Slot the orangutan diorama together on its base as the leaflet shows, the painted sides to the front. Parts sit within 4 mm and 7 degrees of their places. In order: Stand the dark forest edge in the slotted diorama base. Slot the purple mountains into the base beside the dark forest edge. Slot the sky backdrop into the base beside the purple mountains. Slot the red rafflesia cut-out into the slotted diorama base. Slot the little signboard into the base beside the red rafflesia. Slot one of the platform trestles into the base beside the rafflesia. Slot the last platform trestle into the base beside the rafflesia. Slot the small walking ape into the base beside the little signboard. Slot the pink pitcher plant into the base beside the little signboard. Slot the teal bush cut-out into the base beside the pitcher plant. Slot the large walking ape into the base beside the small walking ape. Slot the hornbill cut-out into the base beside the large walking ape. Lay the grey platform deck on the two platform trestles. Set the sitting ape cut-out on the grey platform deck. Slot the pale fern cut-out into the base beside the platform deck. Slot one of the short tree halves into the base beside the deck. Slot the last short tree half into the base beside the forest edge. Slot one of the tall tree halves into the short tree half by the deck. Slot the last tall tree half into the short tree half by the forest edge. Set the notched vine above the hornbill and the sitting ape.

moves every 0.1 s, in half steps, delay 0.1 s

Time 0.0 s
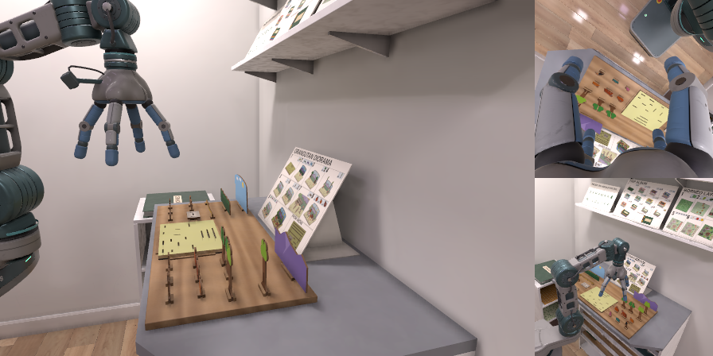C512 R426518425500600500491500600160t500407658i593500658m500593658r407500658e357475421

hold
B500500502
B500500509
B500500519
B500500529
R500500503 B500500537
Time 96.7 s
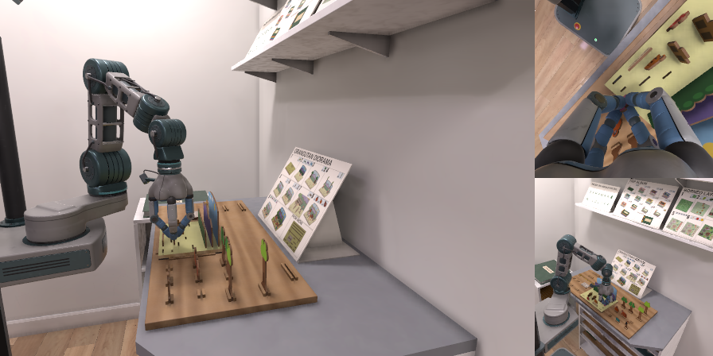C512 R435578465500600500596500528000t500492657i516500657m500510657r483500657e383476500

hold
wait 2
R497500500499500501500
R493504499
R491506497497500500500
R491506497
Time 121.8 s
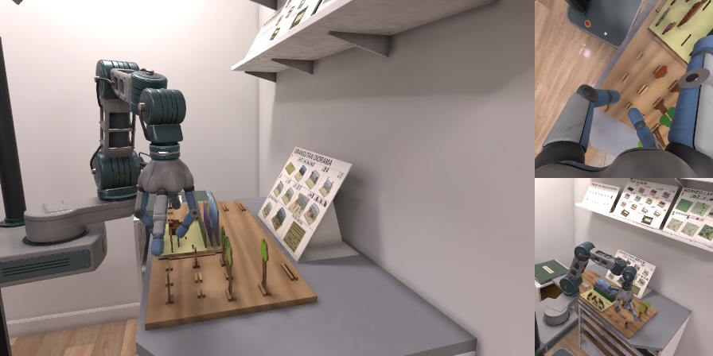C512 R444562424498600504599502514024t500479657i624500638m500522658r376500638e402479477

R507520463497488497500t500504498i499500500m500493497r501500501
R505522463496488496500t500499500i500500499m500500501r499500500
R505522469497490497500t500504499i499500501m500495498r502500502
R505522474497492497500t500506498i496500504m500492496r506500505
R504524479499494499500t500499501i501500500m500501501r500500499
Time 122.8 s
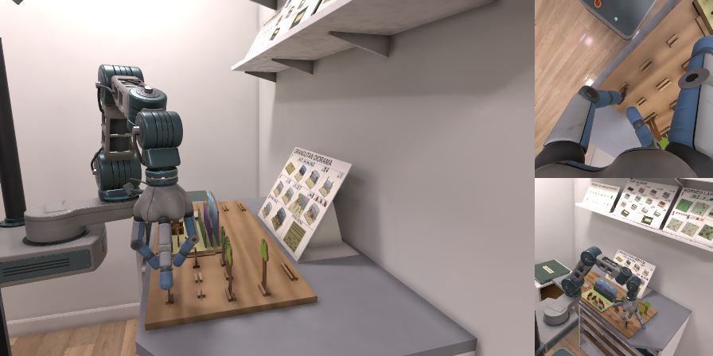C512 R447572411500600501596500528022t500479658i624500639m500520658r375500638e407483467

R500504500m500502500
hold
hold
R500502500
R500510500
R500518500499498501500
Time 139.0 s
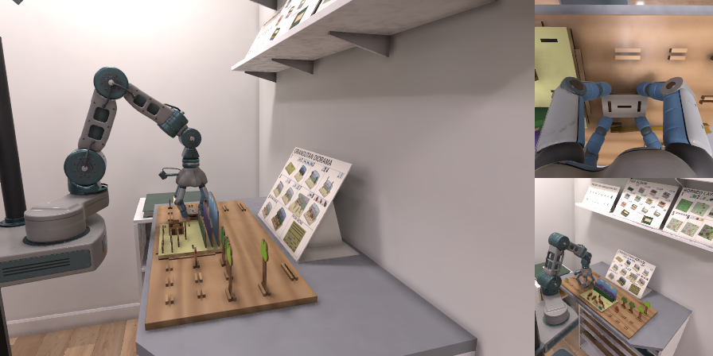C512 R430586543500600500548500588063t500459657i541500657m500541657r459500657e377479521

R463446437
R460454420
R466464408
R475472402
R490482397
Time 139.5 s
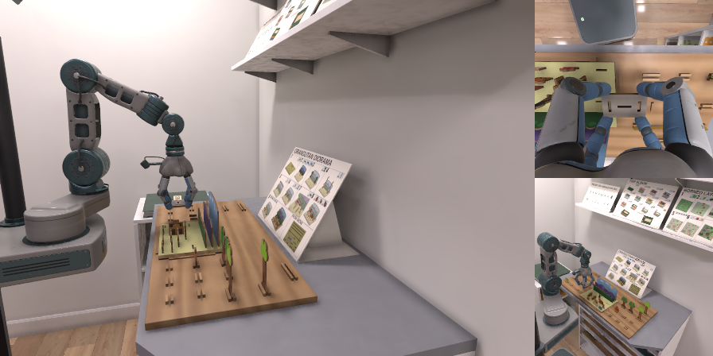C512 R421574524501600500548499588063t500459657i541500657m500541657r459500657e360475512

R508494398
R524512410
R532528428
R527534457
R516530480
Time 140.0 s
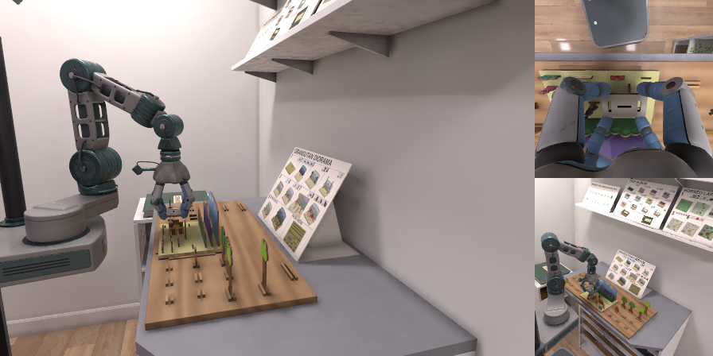C512 R425576502500600500548500588063t500459657i541500657m500541657r459500657e362475510

R505518494
hold
R500500500500502500500
hold
hold
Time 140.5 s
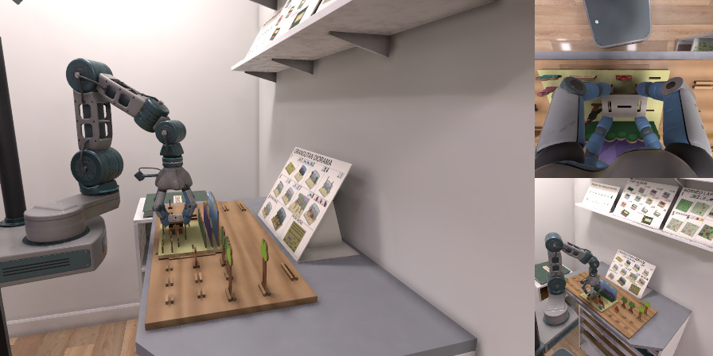C512 R427579500500600500548500588063t500459657i541500657m500541657r459500657e367475510

hold
R499504499
R500508497501500499500
R500510497
R501510499
R500510500
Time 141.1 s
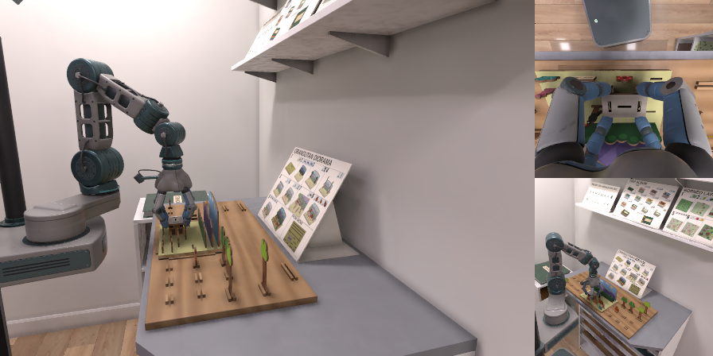C512 R427581500500600501548499587063t500459657i541500657m500541657r459500657e367475509

R501512501
R500512500
R500508500
hold
hold
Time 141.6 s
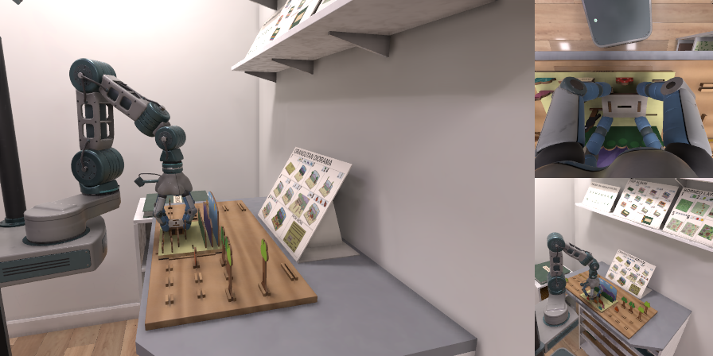C512 R427583500500600501548499588063t500459657i541500657m500541657r459500657e369475509

Rt500504499i492500498m500492498r509500498
Rt500501500i498500500m500498500r503500500
Rt500499500i501500500m500501500r499500500
Rt500497500i503500500m500503500r497500500
Rt500495500i506500500m500506500r494500500
Rt500494500i507500500m500506500r494500500
Rt500494501r495500500
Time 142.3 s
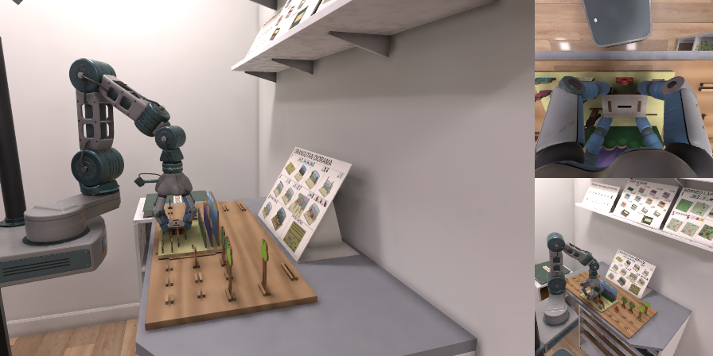C512 R427583500500600501548499588069t500456657i544500658m500544658r456500658e369475509

Rt500498501i502500500
Rm500501500r499500500
Rt500501500
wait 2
R500486500
R501468499500502500500
R503448491500508500500
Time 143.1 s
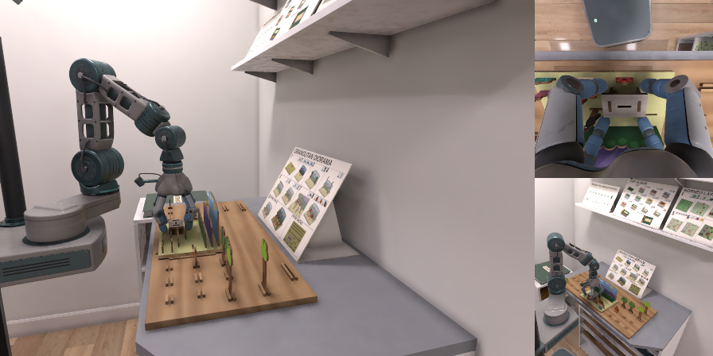C512 R427582500500600501548499588078t500452658i549500658m500549658r451500658e369475509

R508438483501514501500t500506500i494500500m500494500r506500500
R515444473501524501500t500512500i488500500m500488500r512500500
R519458463499532501500t500513500i488500500m500488500r512500500
R520472458499536501500t500513500i488500500m500488500r512500500
R521480457500538500500t500513500i488500500m500487500r513500500
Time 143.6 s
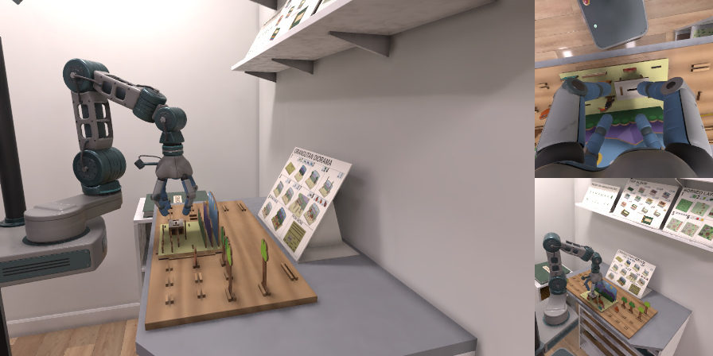C512 R429569495500600501562499578059t500462658i540500658m500540658r460500658e365475510

R523486458500538500500t500513500i488500500m500488500r513500500
R520490458500538500500t500512500i488500500m500487500r513500500
R520494458500536500500t500506500i489500500m500494500r506500500
R523494458500536500500t500504500i494500500m500494500r506500500
R523498458500536500500t500503499i498500499m500497499r503500499
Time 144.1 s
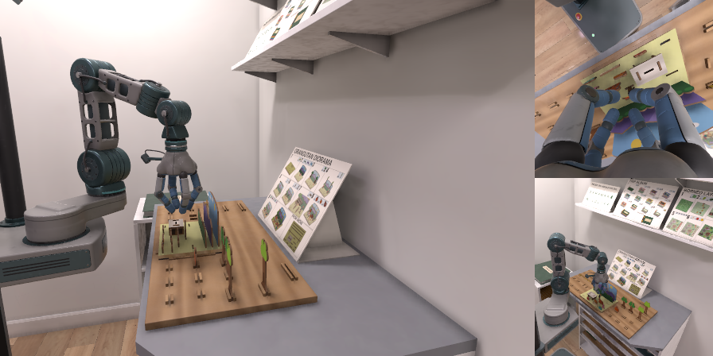C512 R435565484500600501585499553025t500479658i524500658m500524658r477500658e371475508

R520500458500536500500t500505498i495500497m500492497r508500497
R520502458500538500500t500500499i499500500m500498500r502500500
R522502460500538500500t500499500
R522504460500536500500
R520506458500536500500t500499501
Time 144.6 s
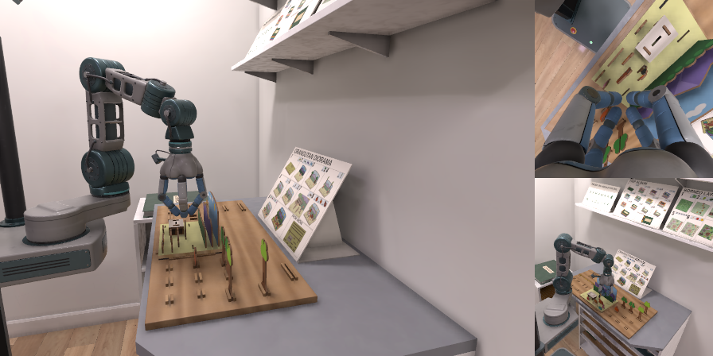C512 R441565473500600501598500521018t500482657i519500657m500519657r481500657e380475503

R520508458499536501500
R521510457497536500500
R520512458499536499500
R520514458500538500500e532512478
R520518458500538500500
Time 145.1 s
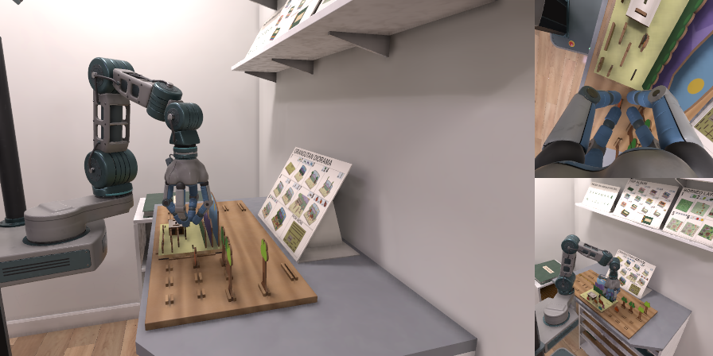C512 R446567462500600500599500488020t500481658i520500658m500520658r480500658e389475497

R520522461499536499500
R520526461499534499500
R517530464500530500500t500496500i504500500m500504500r496500500
R512530476500520500500
R507528487500512500500i503500500
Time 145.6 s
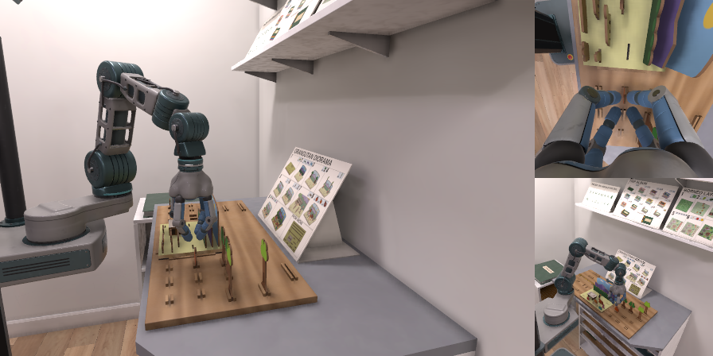C512 R451574452500600500590500457021t500480658i520500658m500520658r480500658e398479490

R503518494
R500508500499502499500
R500502500
hold
R500500500
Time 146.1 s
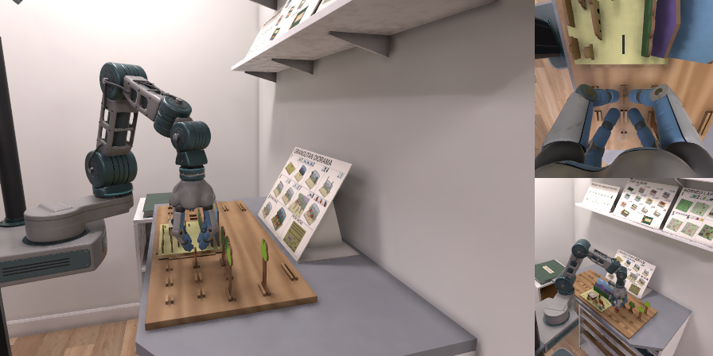C512 R452578450500600500588500452028t500477658i523500658m500524658r477500658e400480488

R500512500
R499526501
R499536501
R501534501
R501520501
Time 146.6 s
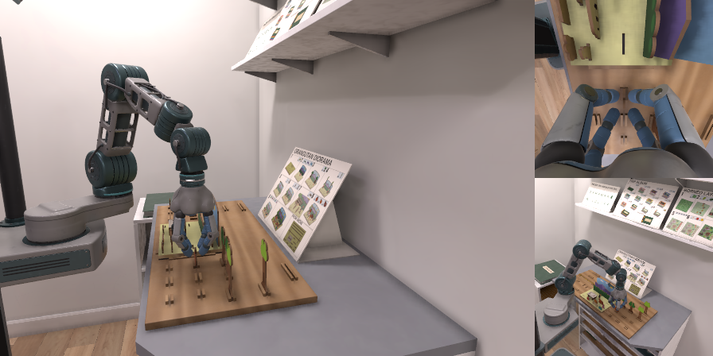C512 R452582450500600500588500452028t500477658i523500658m500524658r477500658e402481487

R500506500500498500500
hold
Rt500506500i495500500m500495500r506500500
hold
Rt500506500i495500500m500494500
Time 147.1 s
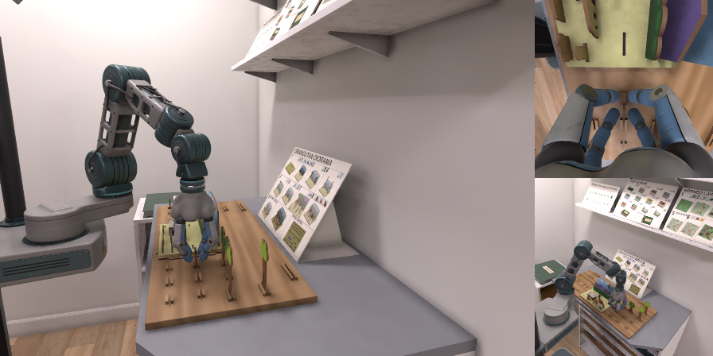C512 R452585450500600500588500453027t500477658i523500658m500523658r477500658e403481486

Rt500506500i495500500m500494500r506500500
Rt500506500i495500500m500494500r506500500
Rt500506500i495500500m500494500r506500500
Rt500506500i494500500m500494500r506500500
Rt500503498i495500498m500495498r504500498
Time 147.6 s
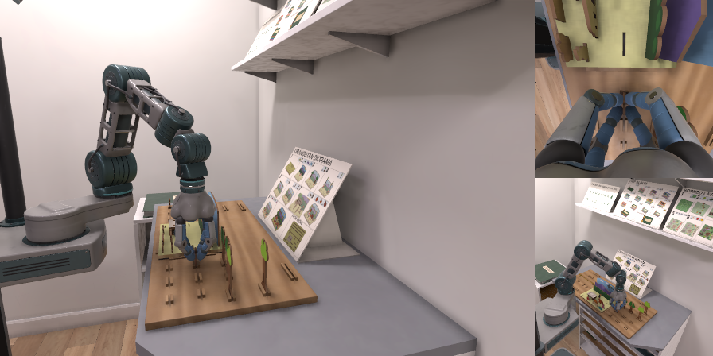C512 R452585450500600500588500453009t500487658i516500658m500515658r486500658e403481486

Rt500507495i489500493m500489493r511500493
Rt500511492i482500489m500482489r517500489
Rt500512493i482500489m500482489r518500489
hold
Ri484500491
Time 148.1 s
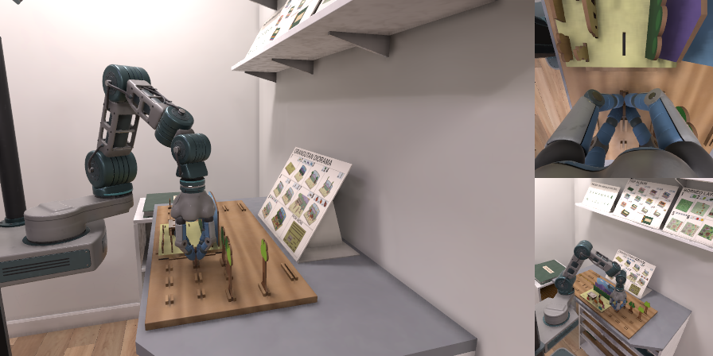C512 R452585450500600500588500453005t500488657i513500657m500513657r488500657e403481486

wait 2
R500486500
R500468503
R495446514
R487434529
R475434553
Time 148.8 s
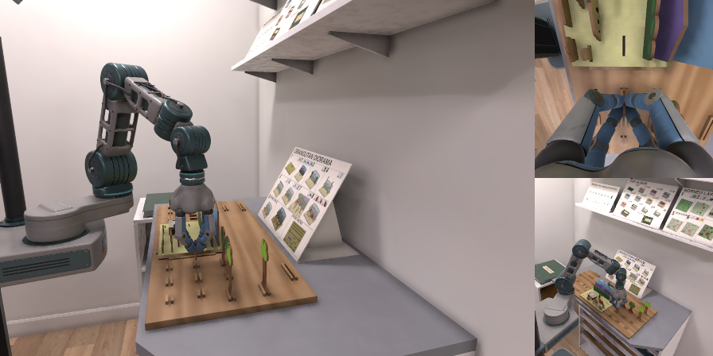C512 R452579451500600500588500452005t500488657i513500657m500513657r488500657e400480488

R465442572
R460454586
R457466592
R455480595
R455490595501502501500
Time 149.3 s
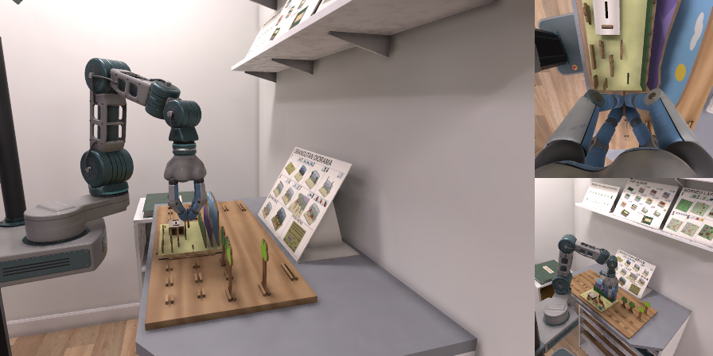C512 R443565470500600500588499453005t500488657i513500657m500513657r488500657e383475502

R456498596
R457508595
R460522586
R467532570
R480534544
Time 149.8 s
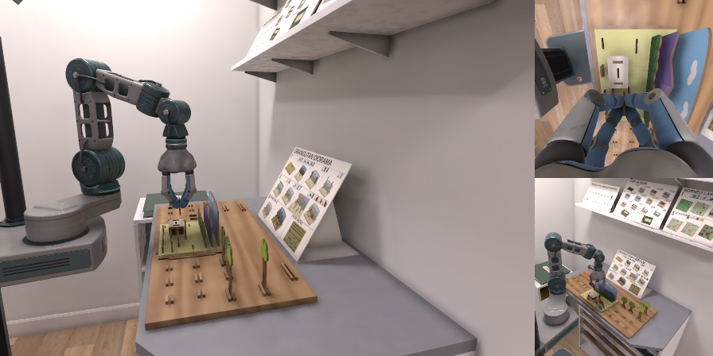C512 R432565492500600500588500452005t500488657i513500657m500513657r488500657e366474510

R489530523
R496518507
hold
R501500499
hold
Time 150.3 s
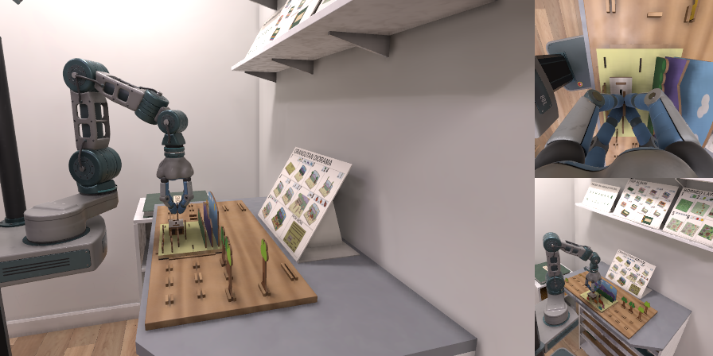C512 R428572501500600500588500452005t500488657i513500657m500513657r488500657e364474510

hold
R500500500
R497502500499500499500
R494504500496500499500
R492506500496498499500
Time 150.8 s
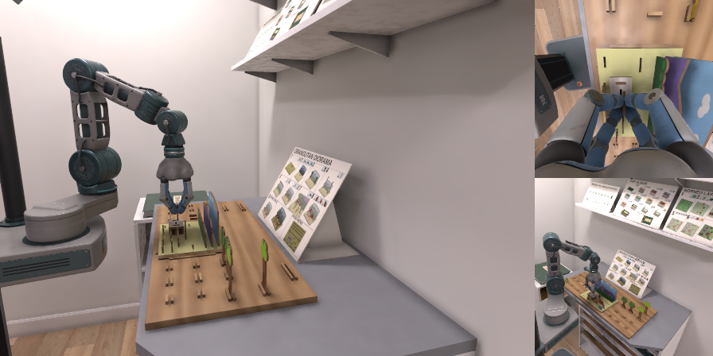C512 R428572501500600499588499452005t500488657i513500657m500513657r488500657e364474510

R492508500496498499500
R494508497
R499510499499500499500
R500512500
R500512500
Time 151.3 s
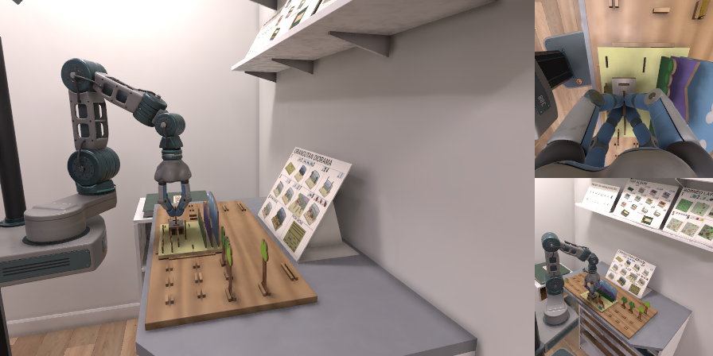C512 R427574501501600497588497452005t500488657i513500657m500513657r488500657e363474511

R500510500
R500510500
R500508500
R500504500
hold
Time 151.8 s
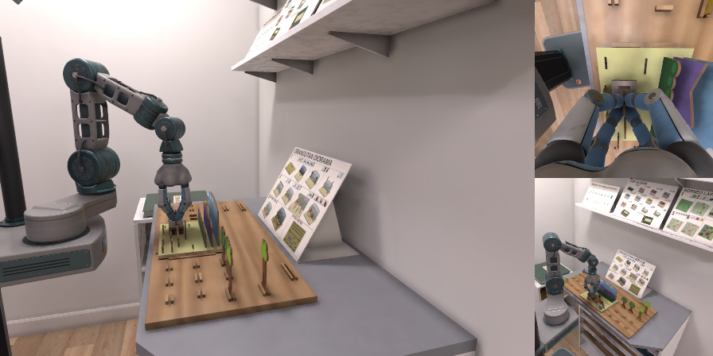C512 R426577501501600497588497452005t500488657i513500657m500513657r488500657e364474510

hold
Rt500507496i489499494m500488493r511499494
Rt500502500i497500499m500497499r503500499
Rt500498500i502500500m500502500r498500500
Rt500496500i504500500m500504500r496500500
Rt500493500i507500500m500506500r493500500
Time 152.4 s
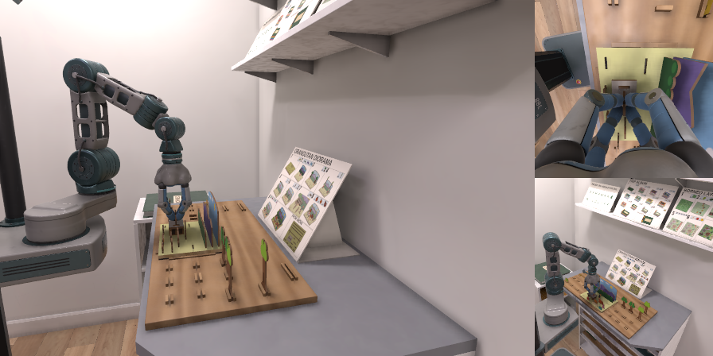C512 R426577501501600497588497452008t500487657i515500657m500515658r486500657e364474510

Rt500491500i508500500m500508500r492500500
Ri506500500m500506500
Rt500497500i502500500m500503500r497500500
hold
hold
R500486500
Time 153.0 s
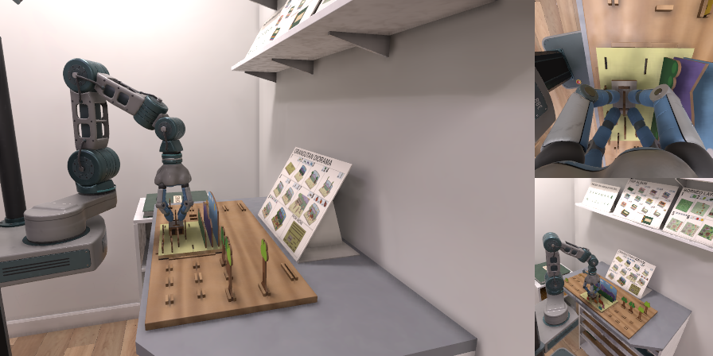C512 R426577501501600497588497452025t500478657i522500657m500522657r478500657e364474510

R499472504
R494462521497500500500
R486460544496500499500t500498500i502500500m500502500r498500500
R475466570493500499500
R469476589493500499500
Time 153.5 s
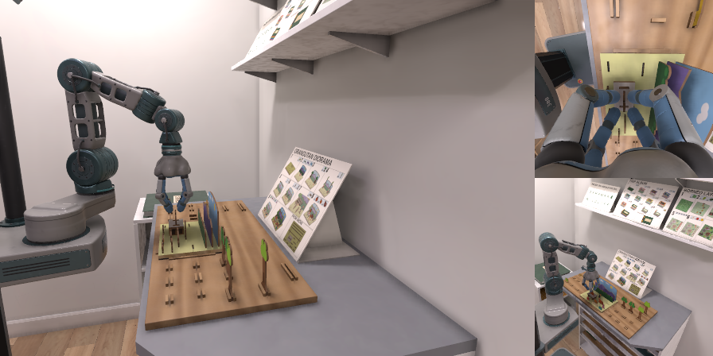C512 R425570505502600495588496452025t500478657i522500657m500522657r478500657e358475511

R467488599493500499500
R466496600493500499500
R466500600493500499500e493500519
R466504600491500497500
R465508601491500497500
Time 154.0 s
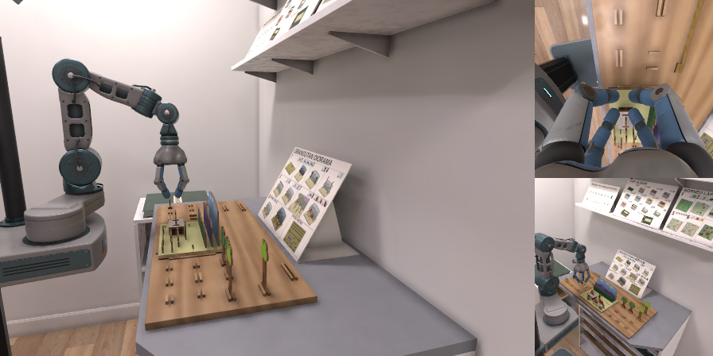C512 R416566530503599488588491453028t500476657i524500657m500524657r477500657e353475513

R466512600494500497500
R467514599494500497500
R466516597494500497500
R467524599493500499500
R469530594493500499500
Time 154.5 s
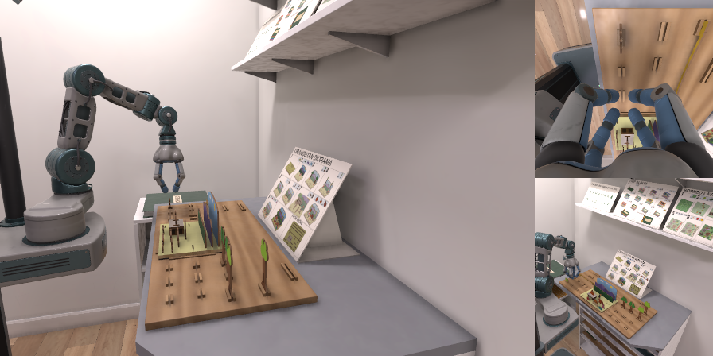C512 R407569556506598480587485453028t500476657i524500657m500524657r477500657e356477524

R473534584494500497500
R475538570
R484536546499500499500
R492530523
R499518507
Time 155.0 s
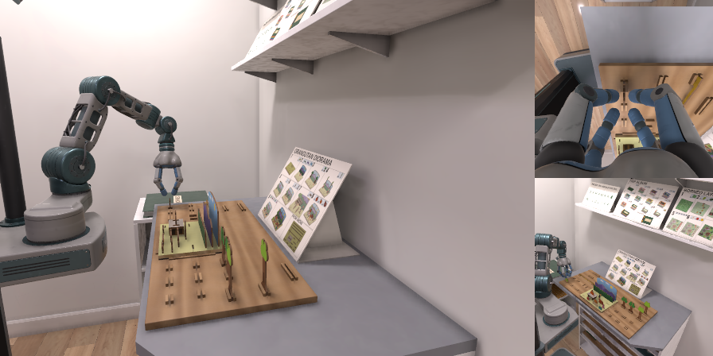C512 R400578576507597475587481454028t500476657i524500657m500524657r477500657e359484540

hold
hold
hold
hold
R500508500
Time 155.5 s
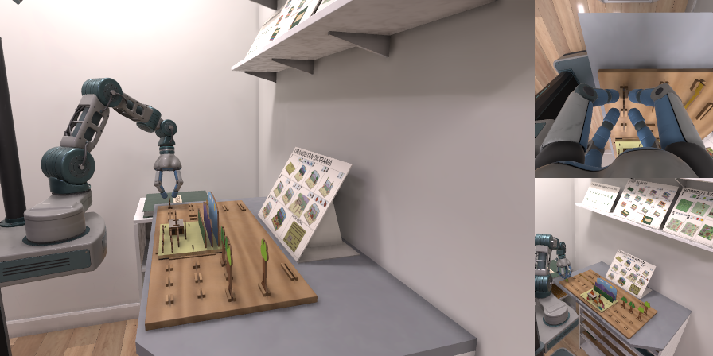C512 R400581577507597475587481454028t500476657i524500657m500524657r477500657e359485541

R500518500500498500500
R501524499
R501522499
R500514500
hold
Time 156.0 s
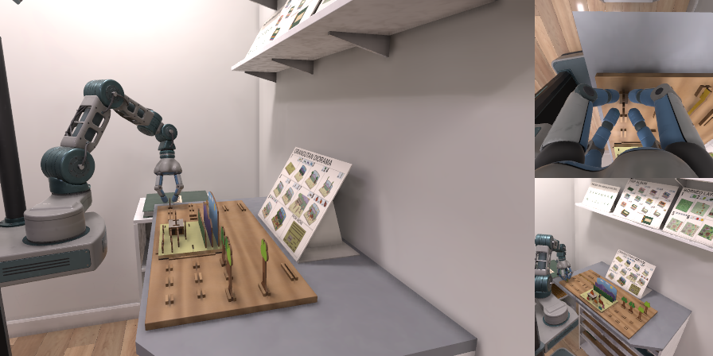C512 R400585577508597475587481455028t500476657i524500657m500524657r477500657e360486543

hold
Rt500504500i496500500m500495500r505500500
hold
Rt500504500i496500500m500495500r505500500
Rt500505500i496500500m500495500r505500500
Ri496500500m500495500r505500500
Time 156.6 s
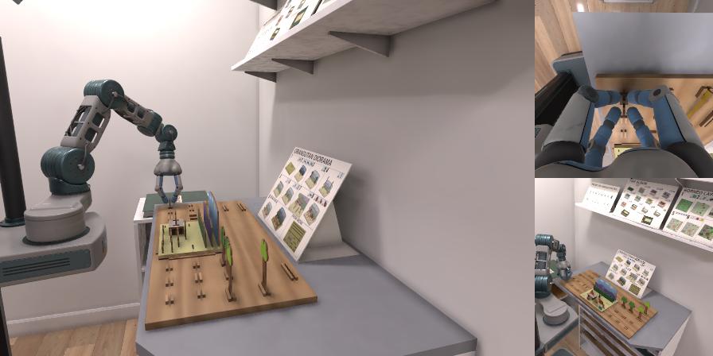C512 R400586577508597475587481455021t500480657i520500657m500520658r481500657e360486543

Rt500505500i496500500m500495500r505500500
Rt500505500i496500500m500495500r505500500
Rt500505500i496500500m500495500r505500500
Rt500503500i495500500m500500499r500500499
Rt500502498i496500498m500494497r506500497
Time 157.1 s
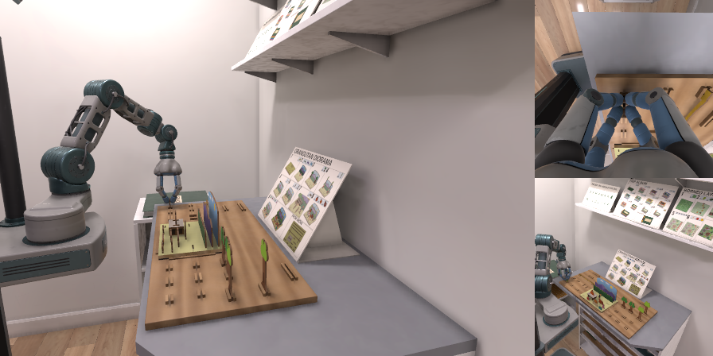C512 R400586577508597475587481455009t500486658i516500658m500515658r486500658e360486543

Rt500506496i489500494m500487493r513500493
Rt500511493i484500489m500480489r519500489
Ri484500490
Ri486500492
Rm500483490
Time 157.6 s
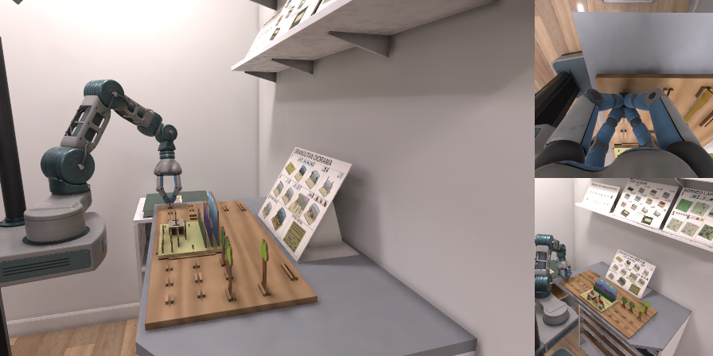C512 R400586577508597475587481455005t500488656i513500656m500512657r488500657e360486543

hold
hold
R501484499
R503468494
R505454474
R511450450
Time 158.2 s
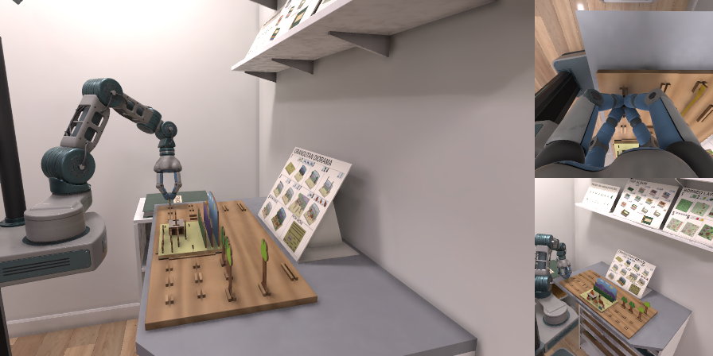C512 R400581576508597475587481455005t500488656i513500656m500512657r488500657e360485541

R519454422
R524464405
R525476395e481480441
R525484392
R525492392
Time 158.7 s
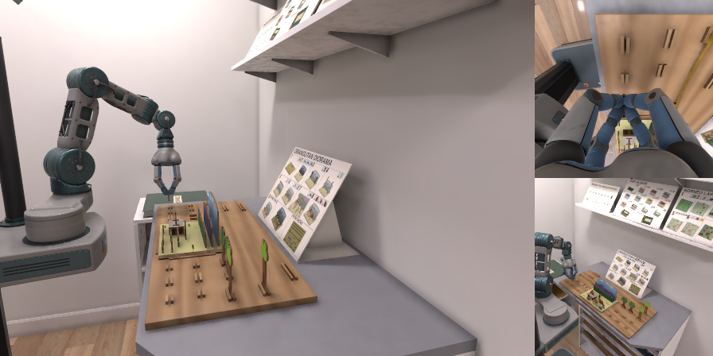C512 R406572553508597476587482454005t500488656i513500656m500512657r488500657e356478527

R527498393
R527506393
R525512395
R523522403
R520532417
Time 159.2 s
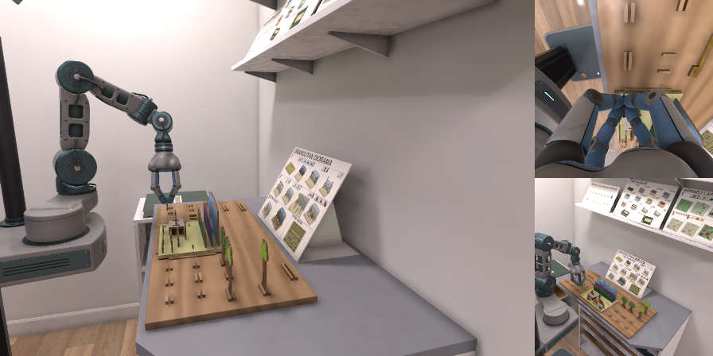C512 R413573525508597476587482455005t500488656i513500656m500512657r488500657e352475515

R513534446
R506530473
R503518491
R501508499500502500500
hold
